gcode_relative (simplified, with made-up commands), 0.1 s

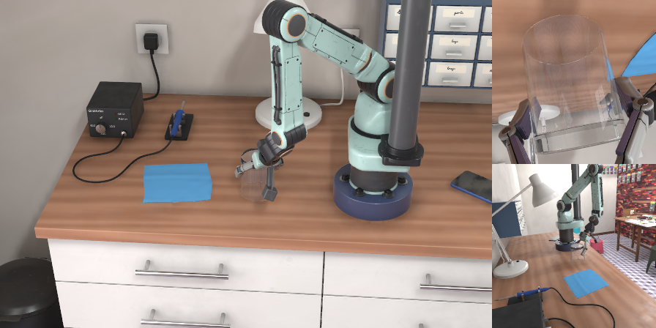R 252 -1 61, 28 -61 -74, 91 41 0, 73. Camera 124 1484 1046, 9 -83 -54, -100 -9 -1

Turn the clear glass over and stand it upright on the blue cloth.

G91 G1 X0.1 Y0.0 Z10.2 A0.0 B0.0 C0.0 S60.9
